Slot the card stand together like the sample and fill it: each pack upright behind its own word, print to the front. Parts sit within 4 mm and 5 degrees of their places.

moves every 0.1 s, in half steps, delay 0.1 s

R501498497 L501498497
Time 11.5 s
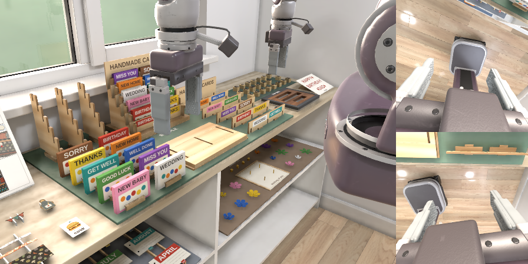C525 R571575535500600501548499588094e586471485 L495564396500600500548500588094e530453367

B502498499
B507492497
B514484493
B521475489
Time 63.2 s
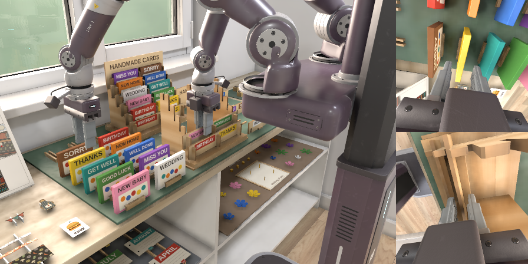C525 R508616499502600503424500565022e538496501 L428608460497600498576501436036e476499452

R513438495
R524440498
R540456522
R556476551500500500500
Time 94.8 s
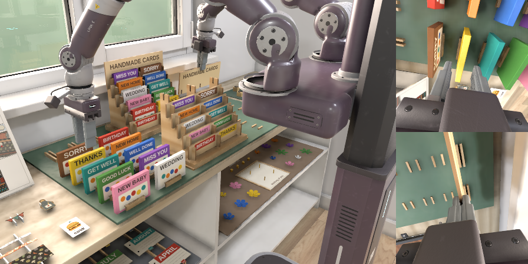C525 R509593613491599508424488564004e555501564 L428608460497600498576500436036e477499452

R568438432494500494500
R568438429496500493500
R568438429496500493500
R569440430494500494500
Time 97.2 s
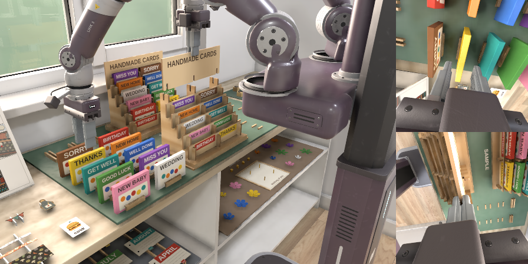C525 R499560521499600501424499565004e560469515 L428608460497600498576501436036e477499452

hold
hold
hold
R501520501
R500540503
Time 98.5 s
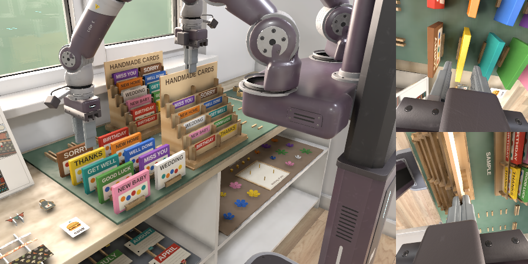C525 R498573521499600501424499565004e554474515 L428608460497600498576501436036e477499452

R504496501 L503540500
R506478497 L503542500
R511460497 L501530499500500500464
R527458506 L503514500
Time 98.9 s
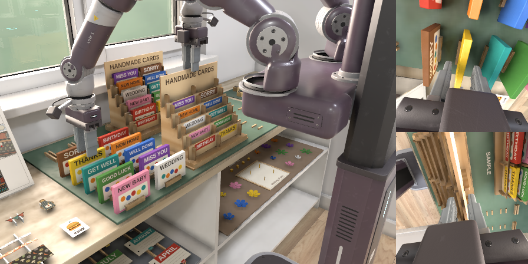C525 R498571521499600501424499565022e555473515 L428615460498600498576500436036e475504452

R543468522 L503498500
R558484549 L504476501
R568494573 L501452501
R574500584 L501426501
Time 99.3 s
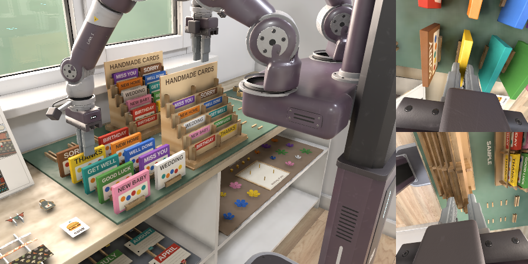C525 R507565528499600500424499565022e563467517 L428613460498600498576500436011e474504452

R576502586 L504408501
R574504587 L518408501
R573508589501500499540 L537420502
R572514590501500499540 L568446504
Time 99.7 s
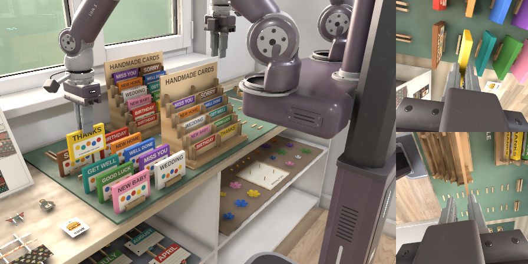C525 R523566546499600500424499565022e572464524 L430596460497600498576501436011e480492451

R569518590501500499540 L595472507
R569520590501500499518 L612488510
R567520589 L616492511
R562520583 L618494510
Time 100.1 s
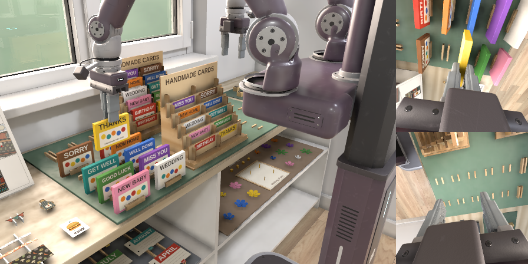C525 R537570564499600499424500565062e576464532 L450591462497600498576501435011e492480452

R553520572 L616496508
R540516551 L616496508
R525508532 L615496513
R513504515503498500500 L608496528
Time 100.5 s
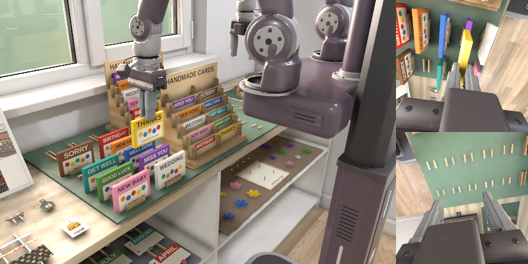C525 R547574578499600500424500565070e579467540 L474590464497600497576501436011e505472453

L602496547
L591498567
R500498500 L581500580
L577500584
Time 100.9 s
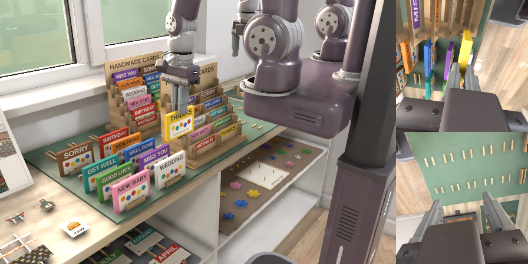C525 R548574579499600501424499565070e579467541 L493589476497600497576501436011e517469458

L576500586
L577500587
L577500587
L577500584
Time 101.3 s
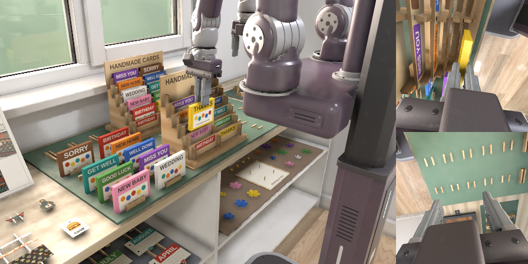C525 R548574579499600501424499565070e579467541 L509589494497600497576501436011e525469468

L574500584
L569500579
L560504568
L539510546
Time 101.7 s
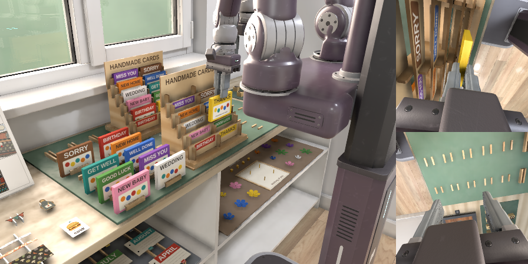C525 R548574579499600501424499565070e579467541 L524590511497600497576500435011e533472477

L520516525
L507512510
hold
hold
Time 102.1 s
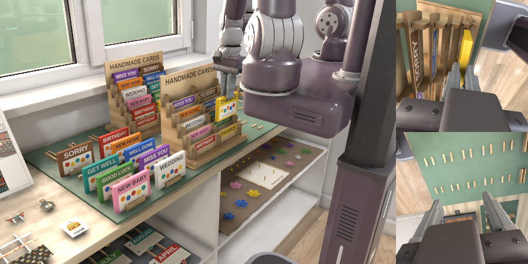C525 R548574579499600501424499565070e579467541 L528592516498600498576500436011e536475483

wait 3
R498498496 L500498497
hold
hold
L500500497
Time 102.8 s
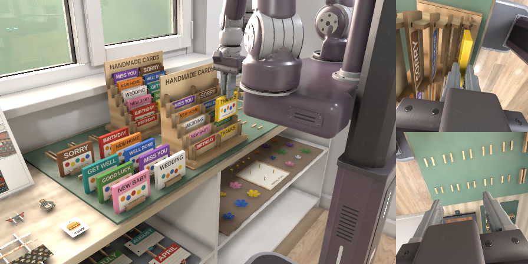C525 R547574579499600501424499565070e579467541 L528592516498600498576500436011e536475482

hold
L499502499
L497518500
L497536500501500501500
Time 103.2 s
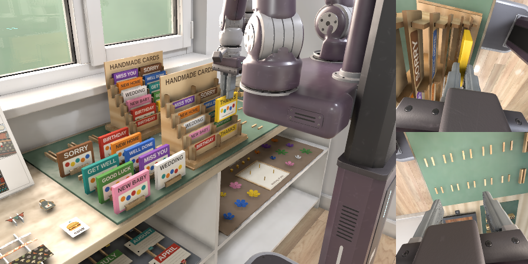C525 R547574579499600501424499565070e579467541 L528593516498600498576500436011e535475483

L497550500
L500556497
L500550497
L501540496
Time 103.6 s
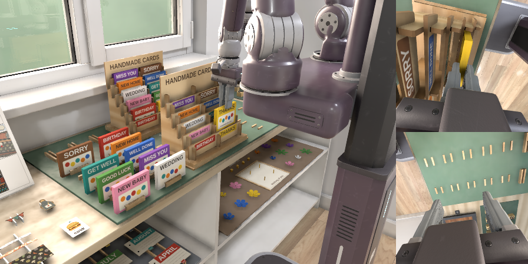C525 R547574579499600501424499565070e579467541 L527603517497600498576501436011e534482489

L500528497
L500520497
L501510499
L501502499
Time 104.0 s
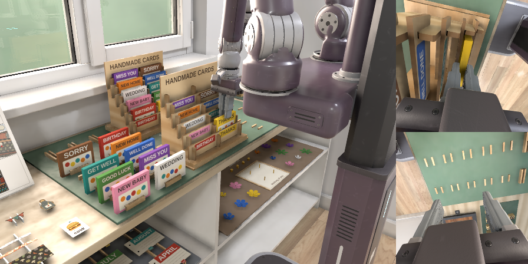C525 R547574579499600501424499565070e579467541 L527610516497600498576501436011e533487493

hold
hold
L500498497500500500510
L500498497500500500509
hold
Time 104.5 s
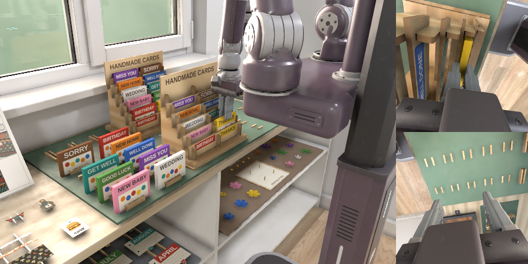C525 R547574579499600501424499565070e579467541 L527610516497600498576501436016e533488493

hold
L503488497
L506468494
L505458486
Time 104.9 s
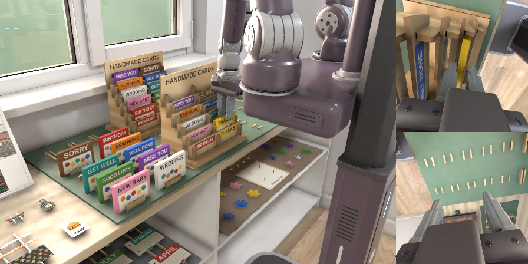C525 R547574579499600501424499565070e579467541 L527609516497600498576501436020e533487493

L504460473
L486472457
L460486437
L440496424
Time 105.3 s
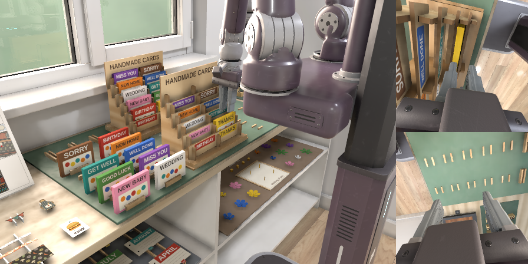C525 R548574579499600501424499565070e579467541 L527602511497600499576501436020e534480486

L431498415
L430498414
L430498414
L429498416
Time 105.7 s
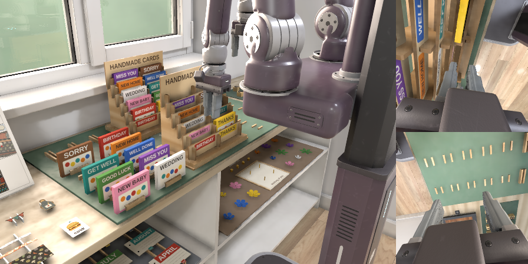C525 R547574579499600501424499565070e579467541 L513601495498600499576501436020e523477478

L426498418
L417498427
L408498443
L400498463497500500516
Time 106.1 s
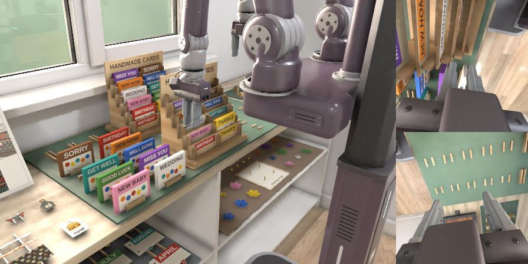C525 R547574579499600501424499565070e579467541 L497602478498600499576501435020e510476468

L394498487
L393498511
L396498531
L401500546
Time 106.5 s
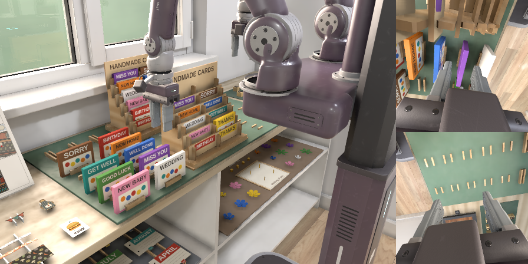C525 R547574579499600501424499565070e579467541 L476602475499600498576500436036e497479464

L404500555
L407500558500500503500
L407500558
L412506555
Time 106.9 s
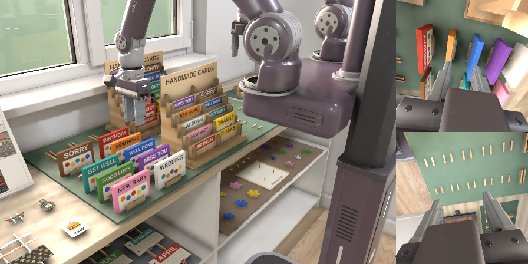C525 R547574579499600501424499565070e579467541 L455602485498600497576499435036e490486468

L425516547
L447524535
L472526518
L490520507
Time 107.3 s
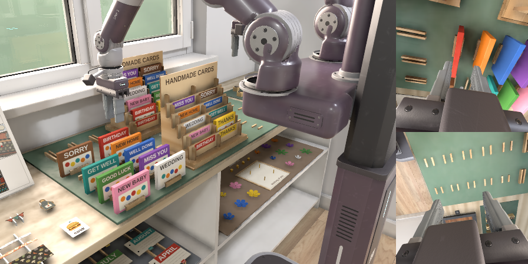C525 R547574579499600501424499565070e579467541 L440605495498600497576499435036e483497473

hold
hold
L501500499
hold
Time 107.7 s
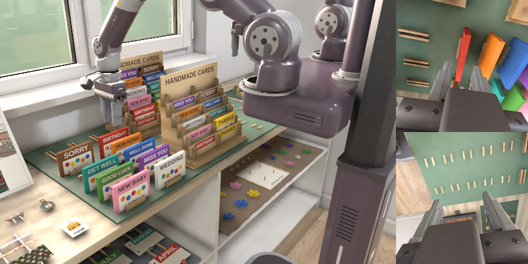C525 R547574579499600501424499565070e579467541 L438607496498600498576500435036e482500473

hold
L501520499
L501540499
R501498499 L501544499
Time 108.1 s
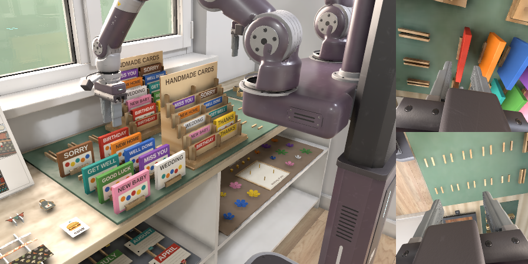C525 R547574579499600501424499565070e579467541 L438609496497600498576500435036e481501474

L500532500500500500500
L501516499
hold
hold
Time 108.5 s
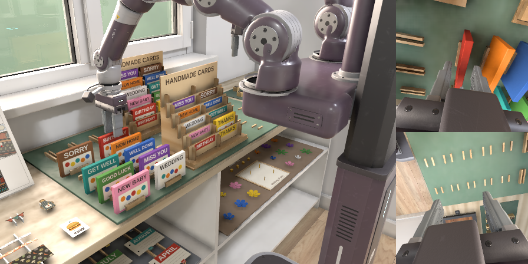C525 R547574579499600501424499565070e579467541 L438617496498600497576500435036e479507475

L503498500500500500464
hold
L500498500
hold
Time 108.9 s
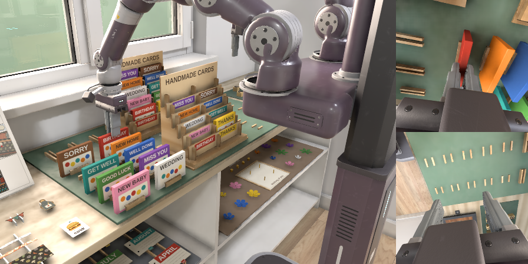C525 R547574579499600501424499565070e579467541 L438617496498600497576500435011e480507475

L501494499
L501476499
L501452499
L501426499
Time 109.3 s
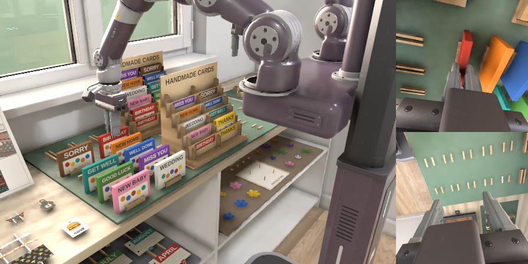C525 R547574579499600501424499565070e579467541 L438615496498600497576500435011e480506474

L504410498
L515408493
L532420481
L556448462
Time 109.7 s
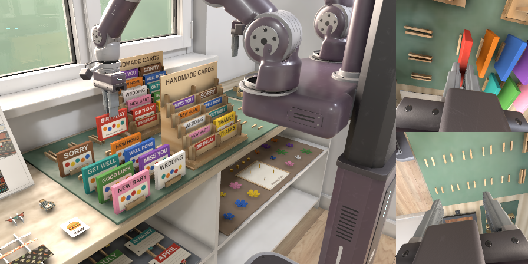C525 R547574579499600501424499565070e579467541 L439598495497600498576501435011e485493472

L578474447
L592488438
L596492437
L597494435
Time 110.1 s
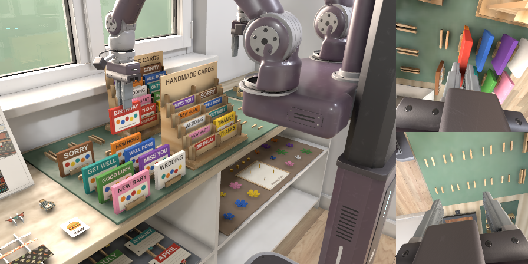C525 R547574579499600501424499565070e579467541 L453591486497600498576501435011e494480466

L597496435
L595496435
L590496440
L580496460500500500500
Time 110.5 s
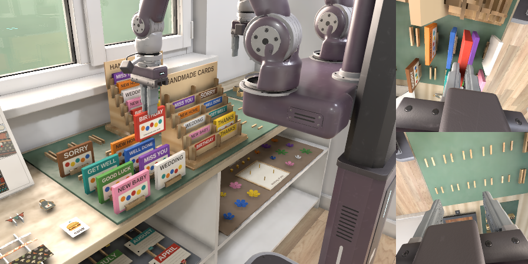C525 R547574579499600501424499565070e579467541 L475590471497600498576501435011e506470457

L570496484
L566498524
L567500558
L571500576
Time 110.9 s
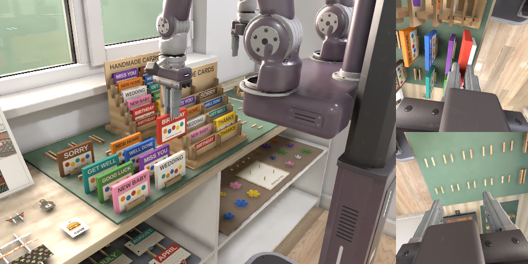C525 R547574578499600501424499565070e579467541 L488589470497600498576501435011e512467458

L574500582
L570500577
L561504566
L539512546
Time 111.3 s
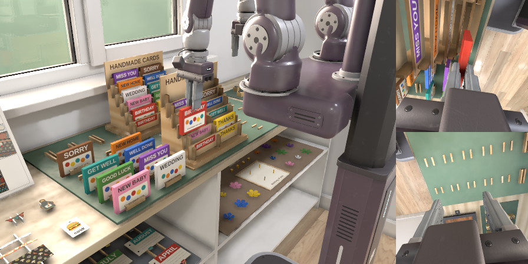C525 R547574579499600501424499565070e579467541 L502590486496600497576501435011e521468467

L520518525
L506512511
hold
hold
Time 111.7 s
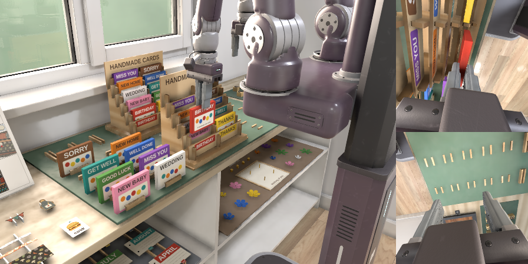C525 R547574579499600501424499565070e579467541 L508592493497600498576501436011e523470473

hold
L500518500
L499540501
L499554501
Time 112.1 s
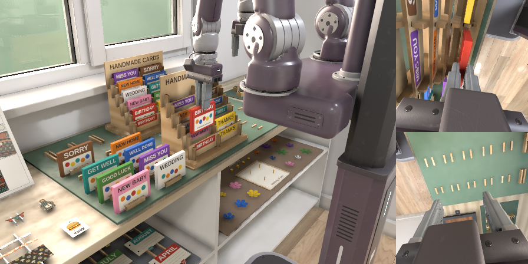C525 R547574579499600501424499565070e579467541 L508594493497600498576501435011e522471474

L500554500
L501548499
L503538497
L501528496
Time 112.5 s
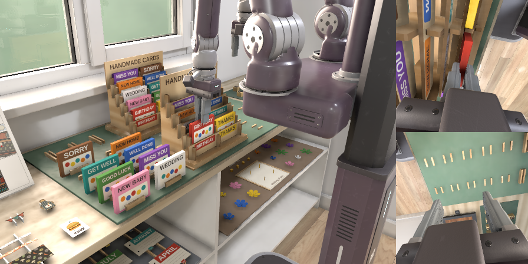C525 R547574579499600501424499565070e579467541 L507605494498600498576500435011e518480481

L500520497
L501510499500500500500
L501502499
hold
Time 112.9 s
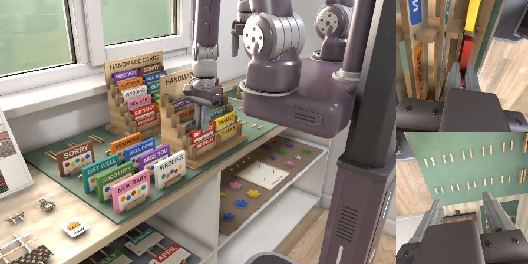C525 R547574579499600501424499565070e579467541 L508610493498600498576500435011e517485482

hold
L501498499500500500510
L501498499500500500509
hold
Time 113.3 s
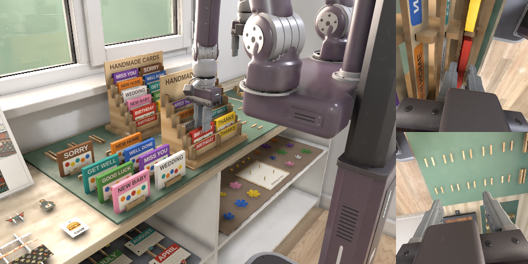C525 R547574579499600501424499565070e579467541 L508610493498600498576500435021e517485482

hold
L500496497
L504480496
L507462490
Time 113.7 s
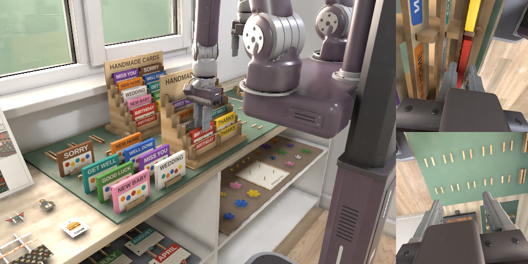C525 R547574579499600501424499565070e579467541 L508610493498600498576500435020e517484482

L507456481
L499464469
L476478450
L450492433
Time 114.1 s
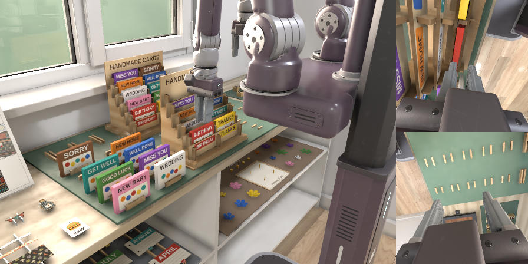C525 R548574579499600501424499565070e579467541 L506601487497600498576501435020e517476475

L436498422
L431500418
L426498421
L423498424499500501516
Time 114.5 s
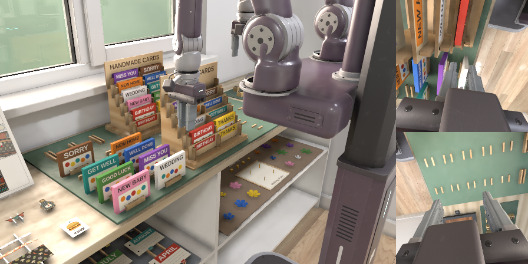C525 R547574579499600501424499565070e579467541 L494602473498600498576500435020e508476467

L419496429
L416498431
L412498433
L409496436
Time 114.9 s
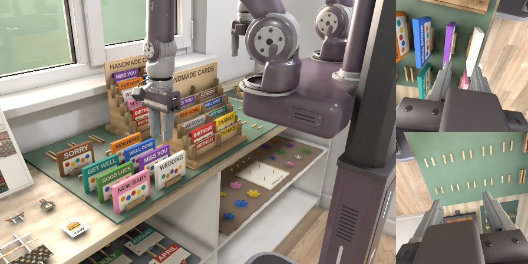C525 R547574579499600501424499565070e579467541 L477602458498600498576500435036e493476456

L408496437
L412500439
L425510445
L438520455
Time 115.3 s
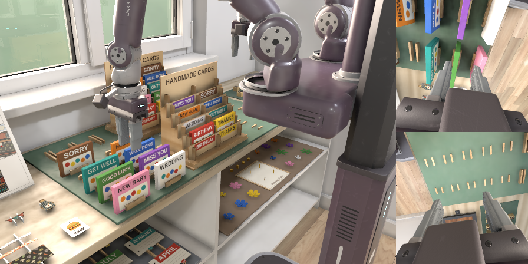C525 R547574579499600501424499565070e579467541 L459602445498600498576500435036e486479445

L460524473
L484522488
L497514497
hold
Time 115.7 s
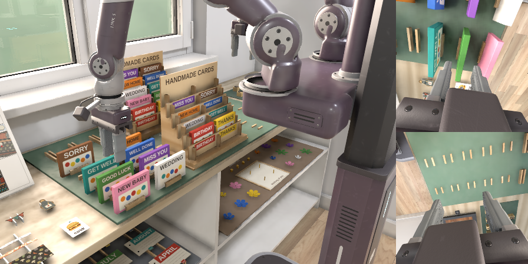C525 R547574579499600501424499565070e579467541 L452607440498600498576500435036e480485440

hold
hold
hold
L501520499
L500542497
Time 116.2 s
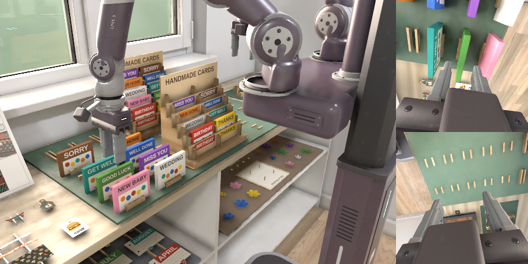C525 R547574579499600501424499565070e579467541 L452608440497600498576500435036e479487440

L500544497
L500532500
L501516501
L503502500
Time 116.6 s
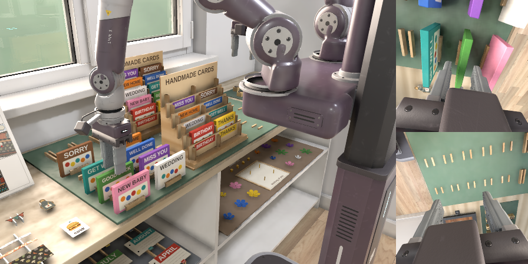C525 R547574579499600501424499565070e579467541 L451616440498600498576500435036e475493440

hold
L501498499500500500464
hold
hold
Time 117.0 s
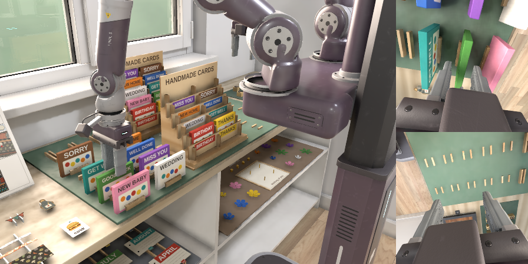C525 R547574579499600501424499565070e579467541 L452617440498600498576500435024e475493440

L503498500
L503494500
L503476500
L503454500
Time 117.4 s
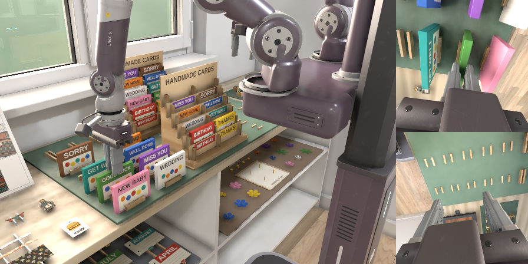C525 R547574579499600501424499565070e579467541 L451615440498600498576500435011e476492440

L503428500
L504412501
L512406511
L525412523
